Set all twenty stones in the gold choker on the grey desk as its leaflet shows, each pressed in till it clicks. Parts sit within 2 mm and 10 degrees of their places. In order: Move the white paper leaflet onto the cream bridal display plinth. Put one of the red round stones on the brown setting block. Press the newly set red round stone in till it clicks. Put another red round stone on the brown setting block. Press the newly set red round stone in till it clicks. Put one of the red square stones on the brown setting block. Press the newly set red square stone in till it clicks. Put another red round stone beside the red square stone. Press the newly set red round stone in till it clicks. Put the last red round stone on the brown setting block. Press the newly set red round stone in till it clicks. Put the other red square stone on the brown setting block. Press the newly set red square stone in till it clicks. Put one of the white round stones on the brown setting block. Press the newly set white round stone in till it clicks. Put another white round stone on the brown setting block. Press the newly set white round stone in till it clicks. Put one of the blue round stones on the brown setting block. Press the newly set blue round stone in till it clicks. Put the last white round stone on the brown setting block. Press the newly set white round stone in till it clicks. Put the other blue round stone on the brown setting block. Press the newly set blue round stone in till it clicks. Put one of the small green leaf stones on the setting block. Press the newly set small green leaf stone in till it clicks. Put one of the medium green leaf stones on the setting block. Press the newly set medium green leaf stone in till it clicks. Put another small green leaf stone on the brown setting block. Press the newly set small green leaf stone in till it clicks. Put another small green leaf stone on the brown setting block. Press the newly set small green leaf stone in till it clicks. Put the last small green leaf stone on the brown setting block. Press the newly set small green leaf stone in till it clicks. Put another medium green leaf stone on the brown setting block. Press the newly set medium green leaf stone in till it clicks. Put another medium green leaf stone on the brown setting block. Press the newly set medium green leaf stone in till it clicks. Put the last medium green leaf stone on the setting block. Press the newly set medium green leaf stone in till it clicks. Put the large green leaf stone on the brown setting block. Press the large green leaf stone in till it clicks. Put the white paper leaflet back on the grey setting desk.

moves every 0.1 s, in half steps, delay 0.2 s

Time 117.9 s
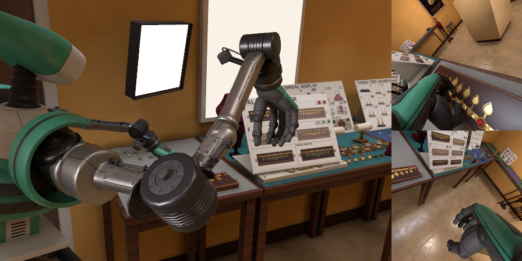C518 R544567438487598488570518569036t515521624i521572625m504572625r488573622l473575609e499565369 L485642533508600500401508511008t517470606i518437608m507457573r490460563l478460558e375596560

Li500505500
L500502503i500505500
Li501505500
L500502503t500499500i501505500
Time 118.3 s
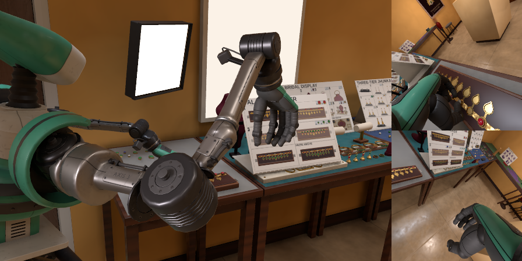C518 R544567438487598488570518569036t515521624i521572625m504572625r488573622l473575609e499565369 L485642534508600500401508512002t517466606i518441608m507457574r490460566l479461559e375596560

L500502503t500498500i500505500
L501508502t500497500i500504499
L500514500t500497500
L499518498t500496500
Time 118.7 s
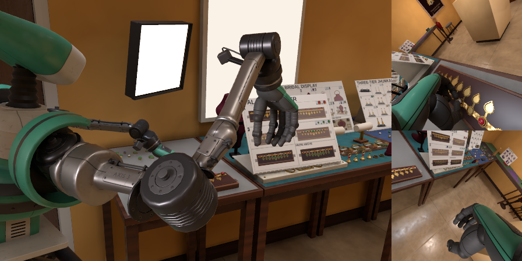C518 R544567438487598488570518569036t515521624i521572625m504572625r488573622l473575609e499565369 L485643534508600500401508512000t517463606i519447608m507457575r490460566l479461559e375596560

L497522500
L498526501t500497501
L498528501500502503500i500501501
hold
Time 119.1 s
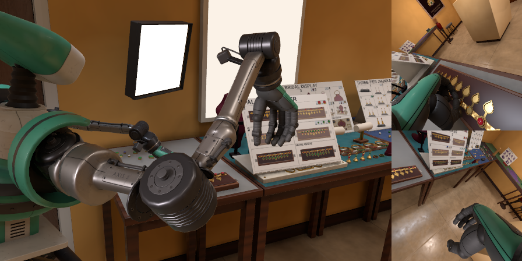C518 R544566438488598488570517569036t515521624i521572625m504572625r488573622l473575609e499565369 L485644534509600500401509512000t517460605i519448607m507457575r490460566l479461559e375597560

hold
L500514500
L500502500
L500500500t501498501
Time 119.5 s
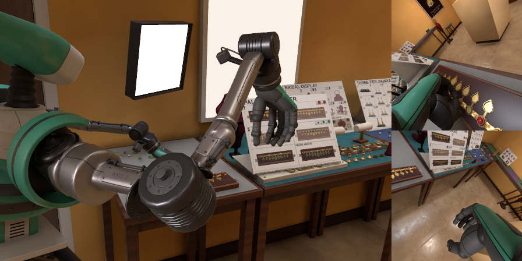C518 R544566438488598488570517569036t515521624i521572625m504572625r488573622l473575609e499565369 L485644534509600500401509513000t517460605i519448607m507457575r490460566l479461559e375597560

Lt501498499i500503499m500500499
Lt502490494i502510494m500500497r500500498l500499498
Lt503484489i503515489r500500497l501500497
Lt503483488i503516488m500500498r500500498l501500498
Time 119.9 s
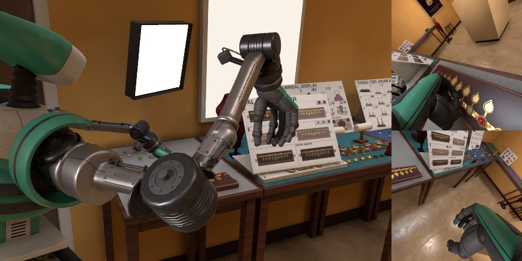C518 R544567438487598488570518569036t515521624i521572625m504572625r488573622l473575609e499565369 L485644534508600500401508513000t517459606i519448608m507457574r490460566l479461559e375596560

L500494500t502489493i502508493
L498486501500498500500t501502499i499495498m500500501r500500502l500500502
L490482510500496500500t500512501i498486501m500500502
L477486526500492500500t500512500i498486501r500500502
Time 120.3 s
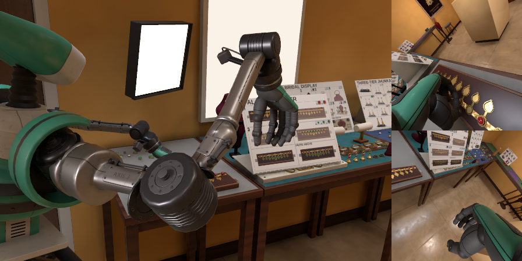C518 R544566438487598488570518569036t515521624i521572625m504572625r488573622l473575609e499565369 L485643534508600500401507513000t517459606i519449607m507457572r490460563l479461557e375596560

L455490550500484500500t500511502m499500502l500500501e448482515
L435496573500476500500t500505501r500500501
L420502590500470500500
L413510596500468500500
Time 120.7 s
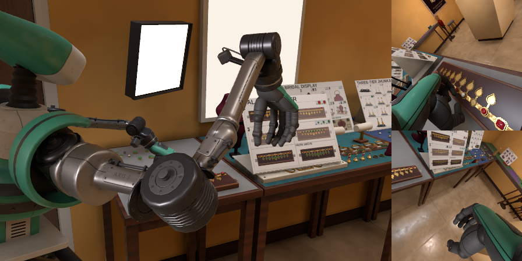C518 R544567438487598488570518569036t515521624i521572625m504572625r488573622l473575609e499565369 L478641541507600500400507504010t517471606i518435607m506457574r490460565l479461559e365593562

L409520599500466500500
L409524599500466500500
L411524600501466502500
L412520599501468502500
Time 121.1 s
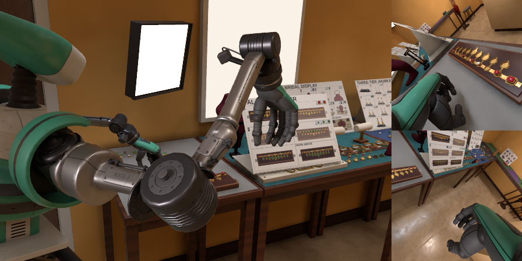C518 R544566438487598488570518569036t515521624i521572625m504572625r488573622l473575609e499565369 L462643558508600502402508484012t517472607i517434607m506457574r490460566l479461560e349591561

L412512599500468500500
L409504599498466501500
L411500600500466500500
L411500600500466500500
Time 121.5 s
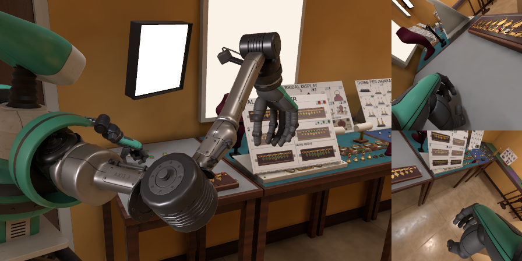C518 R544567438487598488570518569036t515521624i521572625m504572625r488573622l473575609e499565369 L443647578507600503408508462012t517472607i517434607m506457574r490460566l479461560e333586558

L411502600501466502500
L411502597501468502500
L417504592500470500500
L426508583500472500500
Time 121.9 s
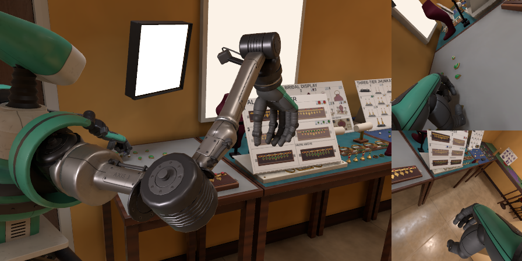C518 R544566438487598488570518569036t515521624i521572625m504572625r488573622l473575609e499565369 L421648600506600505422507438012t517472607i517434607m506457574r490460566l479461560e322579552

L446508560500478500500
L464506538501486502500
L484504518
hold
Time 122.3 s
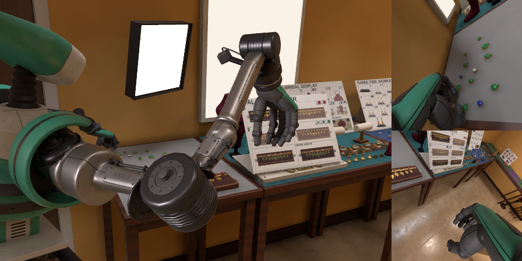C518 R544566438487598488570518569036t515521624i521572625m504572625r488573622l473575609e499565369 L408649614505600505433507426012t517472607i517434607m506457574r490460566l479461560e320578551

hold
hold
hold
L500506500
L500514500
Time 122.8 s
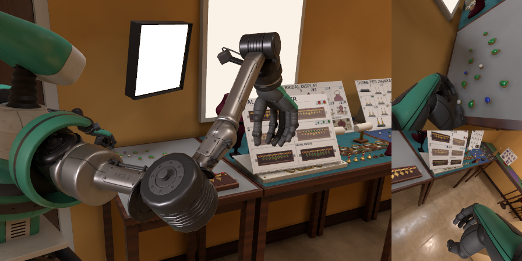C518 R544567438487598488570518569036t515521624i521572625m504572625r488573622l473575609e499565369 L406650616504600506435507424012t517472607i517434607m506457574r490460566l479461560e319578551

L500518500
L500514500
hold
hold
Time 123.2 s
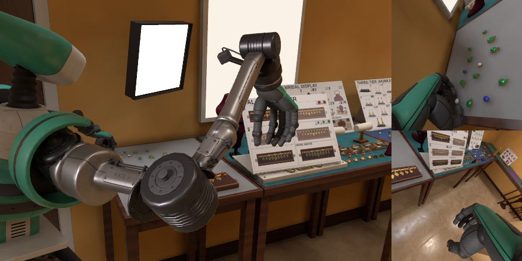C518 R544567438487598488570518569036t515521624i521572625m504572625r488573622l473575609e499565369 L406652616504600506435507425012t517472607i517434607m506457574r490460566l479461560e320578551

hold
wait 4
Lt500495500i500504501
hold
Li500505500
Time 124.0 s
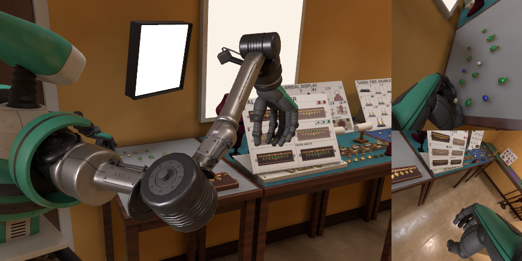C518 R544567438487598488570518569036t515521624i521572625m504572625r488573622l473575609e499565369 L406653616504600506435507424012t517472607i517434607m506457574r490460566l479461560e320579551

Lt500498500i501506500
Li501506500
Lt500498500i501505500
Lt500497500i500506500
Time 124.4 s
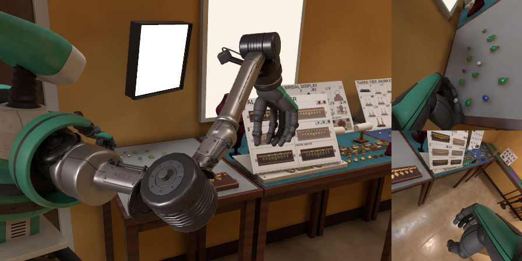C518 R544567438487598488570518569036t515521624i521572625m504572625r488573622l473575609e499565369 L406653616504600506435507424003t517467607i518441608m506457574r490460566l479461560e320579551

Lt500498499i500503499
Lt500500498i500503498m500500499r500500499
Lt501498498i501503497m500500497r500500497l500500498
L500492500t501499499i501502498
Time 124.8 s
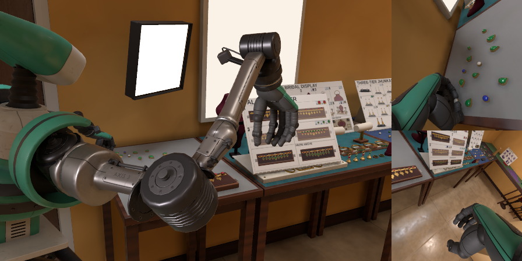C518 R544567438487598488570518569036t515521624i521572625m504572625r488573622l473575609e499565369 L406653616504600506435507424001t517466607i518444609m506457574r490460566l479461560e320579551

L500480500t500497499i500503499m500500497r500500497l501500497
L506470495i500503499m500500497r500499498l501499498
L516472485r500499498
L535482467499498498500
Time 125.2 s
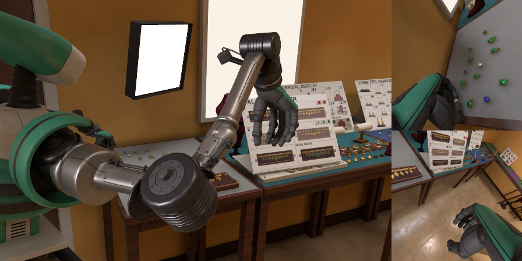C518 R544567438487598488570518569036t515521624i521572625m504572625r488573622l473575609e499565369 L406650616504600506435507424001t518466606i518444608m506457571r490460563l479461557e320578551

L558492447
L577498433500498500500m500499499l500500499e532516518
L588500424
L594498419
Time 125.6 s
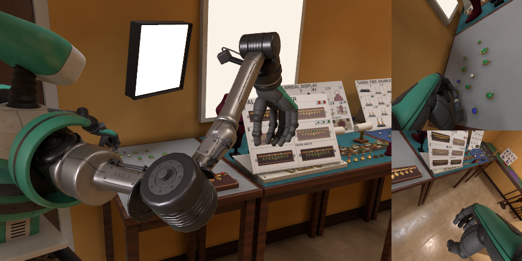C518 R544566438488598488570518569036t515521624i521572625m504572625r488573622l473575609e499565369 L415647609505600505436507424001t517466607i518444609m506457569r490459561l479460556e321579552

L593502415500498500500i501504498m500500499r500499499
L593502415t501497498i501505497r500499498l500499499
L594500416500498500500t501496498m500500498l500499498
L594498416m500500498r499499498e586536516
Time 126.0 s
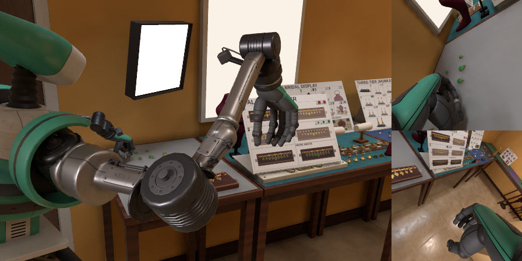C518 R544566438488598488570518569036t515521624i521572625m504572625r488573622l473575609e499565369 L437647591505600506437508423001t517466607i519444608m506456568r490458560l479460555e334587558

L594496416500498500500t500498499i501503498r499500499e595534512
L594492416m500500501e601532505
L594484416500498500500r500501501l500500501e606528499
L594476416e608520492
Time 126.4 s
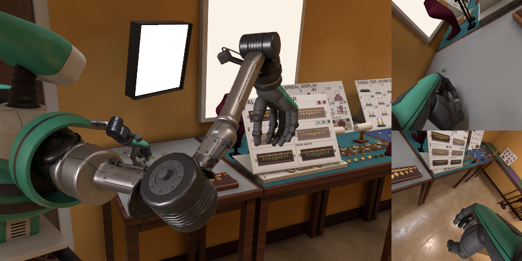C518 R544567438488598488570518569036t515521624i521572625m504572625r488573622l473575609e499565369 L457646574505600506438508422001t518466607i519444608m506456566r490458559l478459553e353594561

L593474417500498500500m500500501e610516485
L592480416e613514475
L593488415502498499500e613512465
L591496419e606510458
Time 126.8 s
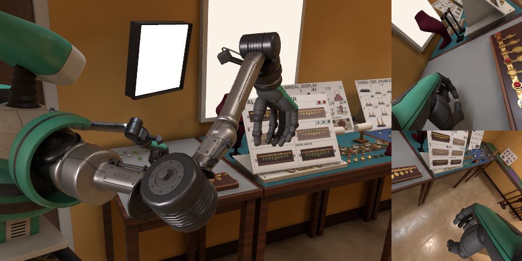C518 R544567438488598487570518569036t515521624i521572625m504572625r488573622l473575609e499565369 L477642557505600506439507421001t518466607i519444608m506456567r490459560l478459554e376598559

L585502424e597506452
L569506439500498500500e575504457
L546504459t499497498i500504498
L524502479m500500499
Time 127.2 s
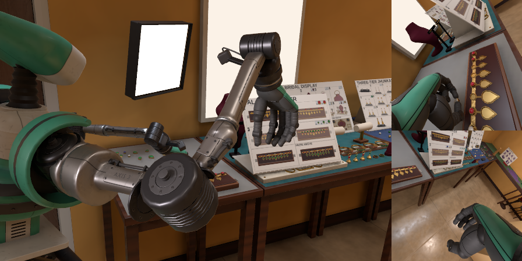C518 R544567438488598488570518569036t515521624i521572625m504572625r488573622l473575609e499565369 L495642543505600506440508421001t518466607i519444608m506456568r490459560l478459554e397599551

L508500491t500498499
hold
L500500500499500498500m500500501
Ll501501500
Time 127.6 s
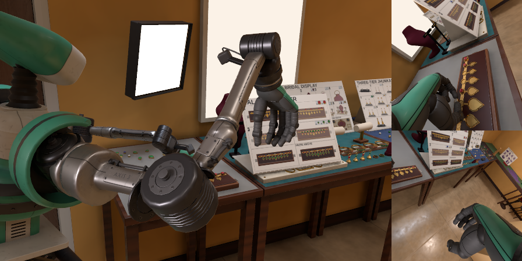C518 R544567438488598488570518569036t515521624i521572625m504572625r488573622l473575609e499565369 L499642540505600506440508420001t517466607i518444608m506456567r490459560l478459554e401599548

hold
L499502498
L499510498
L500514500
L500514500
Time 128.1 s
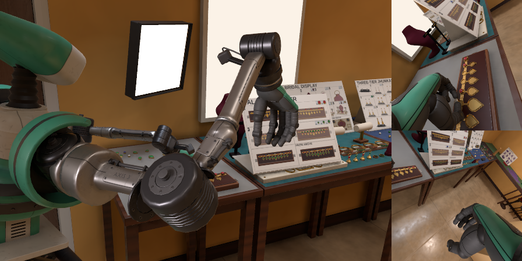C518 R544567438487598488570518569036t515521624i521572625m504572625r488573622l473575609e499565369 L499642540505600506440508420001t518466607i518444608m506456568r490459560l479460554e400600549

L498508501
hold
hold
L500500500
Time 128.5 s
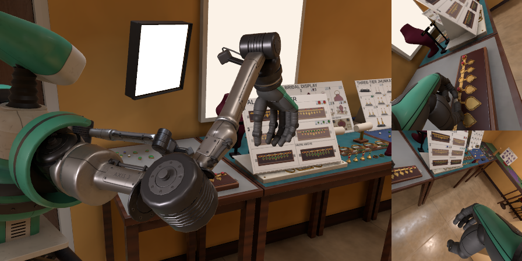C518 R544567438487598488570518569036t515521624i521572625m504572625r488573622l473575609e499565369 L499645540505600506440508420001t518466607i518444608m506456568r490459560l479460554e400601548

hold
Lt500499499i500502499
L500498500500498500500t499500500i500501500
Lt500501500i500499500
L500496500500498500500t500502500i500498500
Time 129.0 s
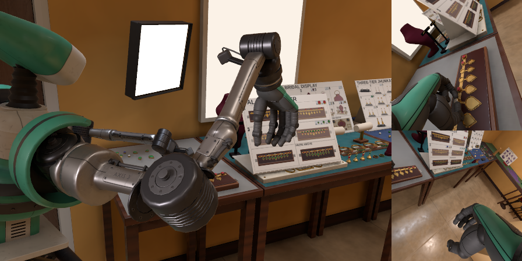C518 R544567438487598488570518569036t515521624i521572625m504572625r488573622l473575609e499565369 L499645540505600506440508420001t517466607i518444609m506456568r490459560l479460554e400601548

L500494500t501503501i500497500
L500490500t500503500i499497500
L499488498i499495500m500500502r500500502l500500502
L500488500t500500499r500501503l500501503
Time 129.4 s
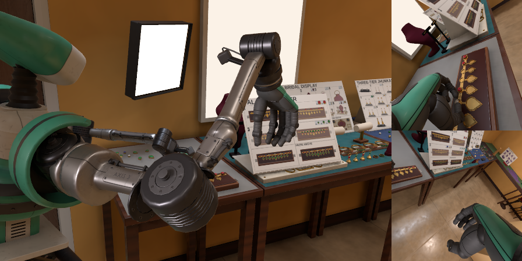C518 R544567438487598488570518569036t515521624i521572625m504572625r488573622l473575609e499565369 L499644540505600506441508419005t518469607i518441609m506456568r490459560l479460554e400601548

L500490500i500497499m500500502r500502503l500501504
Li500499499m500500502r500501503
Lm500500502
Lm500500502r500500502l501500501
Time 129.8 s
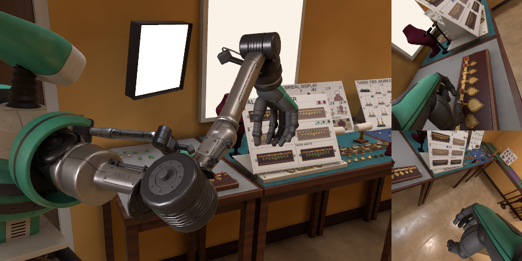C518 R544567438487598488570518569036t515521624i521572625m504572625r488573622l473575609e499565369 L499642540505600506441508420008t518470606i518437608m506456570r490461563l478461558e401600548

Lm500500502r500500502
Lt500495500i501505500m500500503r500499502
L498502501500502500500
Li501505500
L496502501t500498500i500505500
L496502501i500505500
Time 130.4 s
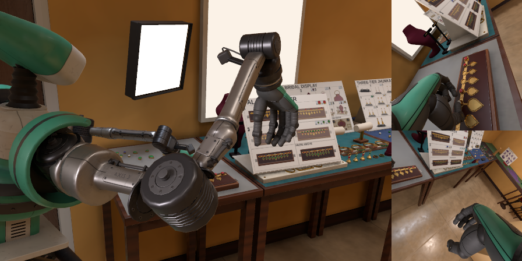C518 R544567438487598488570518569036t515521624i521572625m504572625r488573622l473575609e499565369 L499642540505600506440508420002t518465606i519441608m506456574r490460566l479461559e400600548

Lt500499500i500505500
L498504501t500498500i501505500
L498512501t500497500
L498518501t500497500
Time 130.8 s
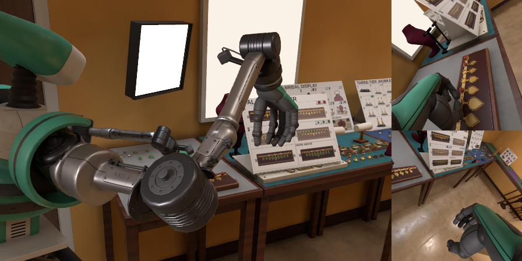C518 R544567438487598488570518569036t515521624i521572625m504572625r488573622l473575609e499565369 L498643540505600506440508420000t518464606i519446608m506456574r490460566l479461559e400600549

L499520498t500496500
L497524500
L498528501
L498528501t500498501
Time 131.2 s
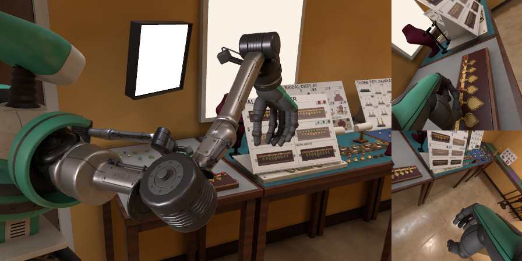C518 R544566438488598488570517569036t515521624i521572625m504572625r488573622l473575609e499565369 L498644540506600506440509420000t517460605i520449607m506456574r490460566l479461559e399601548

L498528501
L498522501
L498508501
L498500501e502492503
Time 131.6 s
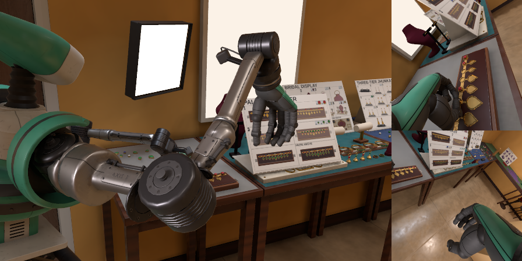C518 R544566437488598488570517569036t515521624i521572625m504572625r488573622l473575609e499565369 L498644540507600506440509420000t517459605i520448607m506456574r490460566l479461559e399601548

Lt500500501i499499501
Lt501494497i501506497m500500499r500500498l500500499
Lt502487492i502512492m500500497r500500497l500500498
Lt503483488i503517488l501500497
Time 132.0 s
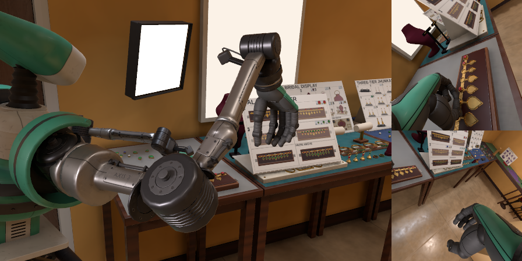C518 R544567438487598488570518569036t515521624i521572625m504572625r488573622l473575609e499565369 L498644540506600506440508420000t517459606i519448608m506456574r490460566l479461559e400600549

L498498501t503485490i503514490l501500498
L500490503t501496497i500502496m500500501r500500501l500500501
L495484506t500509500i498489500m500500502r500500502
L484484512500502500500t501513502i498485501l500500503
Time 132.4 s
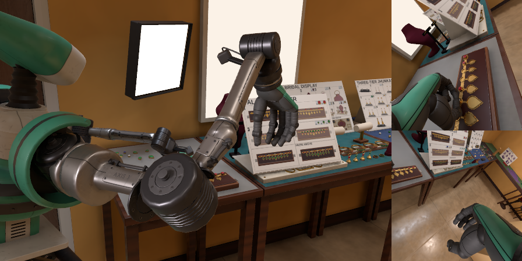C518 R544566438488598488570518569036t515521624i521572625m504572625r488573622l473575609e499565369 L498644540505600506440508420000t517459606i520449607m506456572r490460564l479461557e400600549

L462488527t500512502m500500502
L439494545t500508501r500500501
L420498563500502500500t500503500e413494545
L409502571e399488546
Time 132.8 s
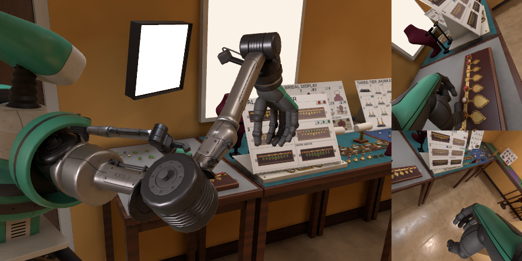C518 R544567438487598488570518569036t515521624i521572625m504572625r488573622l473575609e499565369 L494641543505600506440508421008t517469607i518436607m506456574r490460565l479461559e396600551

L403508573500502503500
L403516573500502503500
L404520575
L404522575500502500500e387478512
